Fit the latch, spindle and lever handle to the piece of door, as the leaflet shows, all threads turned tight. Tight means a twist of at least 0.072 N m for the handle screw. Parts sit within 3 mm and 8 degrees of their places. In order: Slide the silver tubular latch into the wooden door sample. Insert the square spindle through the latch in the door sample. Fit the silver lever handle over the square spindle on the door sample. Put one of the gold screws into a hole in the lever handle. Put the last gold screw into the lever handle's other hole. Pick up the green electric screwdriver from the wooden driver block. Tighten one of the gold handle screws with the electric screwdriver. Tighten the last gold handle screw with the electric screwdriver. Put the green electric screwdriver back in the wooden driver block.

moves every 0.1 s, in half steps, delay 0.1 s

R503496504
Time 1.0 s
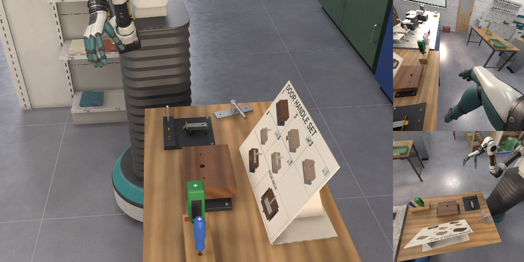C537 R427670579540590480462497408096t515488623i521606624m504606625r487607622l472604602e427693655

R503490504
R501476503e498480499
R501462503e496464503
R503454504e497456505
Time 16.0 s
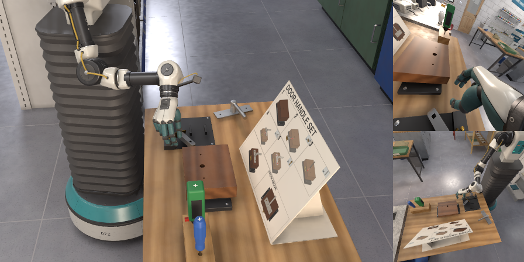C537 R477735554520596479463488408038t515520624i524573626m506573625r490540566l478539560e400705615

R532488549493534510500
R531488549493536510500
R531490547493534510500
R528496545492532507500
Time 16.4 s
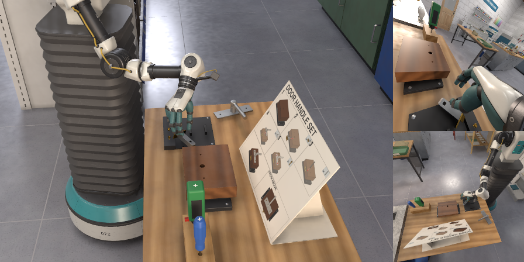C537 R484733565504595470440479423038t515520624i524573626m506573625r490540566l478539560e424702630

R518512537492528507500
R506526526494522506500
R497532514498512504500
R491528504
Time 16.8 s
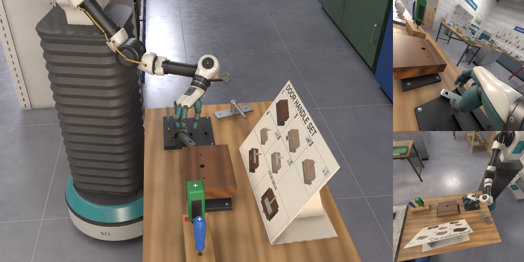C537 R487738571495594466429473435038t515520624i524573626m506573625r490540566l478539560e433697635

R493516501
hold
hold
hold
hold
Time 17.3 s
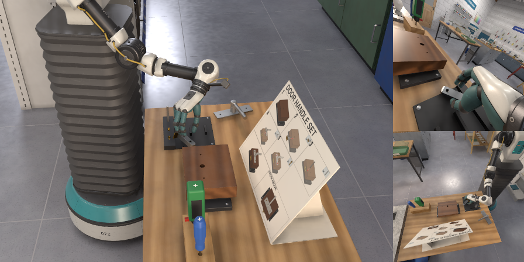C537 R486740571495594466429473435038t515520624i524573626m506573625r490540566l478539560e433697635

R491510500500498496500
R486526497499498493500
R484532496499498493500
R488524498501498494500
R491512500500498496500
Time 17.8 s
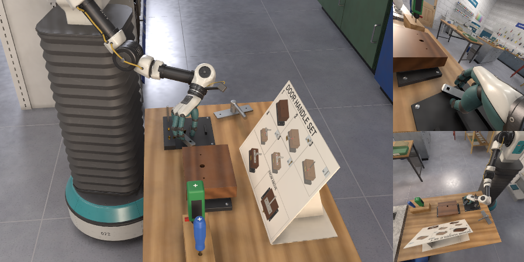C537 R484745570499594466429475434038t515520624i524573626m506573625r490540566l478539560e429700635

hold
hold
hold
Rt500506500i500494500m500495500
hold
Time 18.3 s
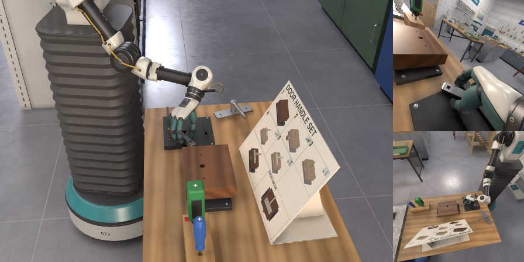C537 R483747570501594466429477434037t515521624i524573626m506573625r490540566l478539560e427701635

Rt500506500i500494500m500495500
Rt500505500i500494500m500495500
Rt500504500i500494500m500495500
Rt500504500i500493500m500495500
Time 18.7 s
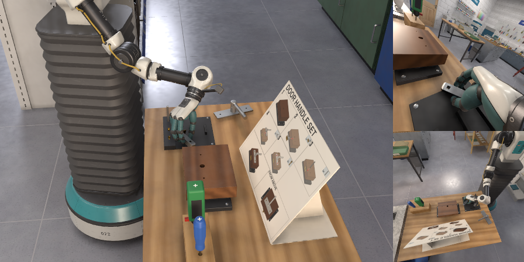C537 R483747569501594466429477434024t515527624i524566626m506567625r490540566l478539560e427701635

Rt499500500i500498500m500495500
Rm500495500
R499498502t500503499i499496499m500499500
Rt501510498i499493499m500499499r500500499l501500499
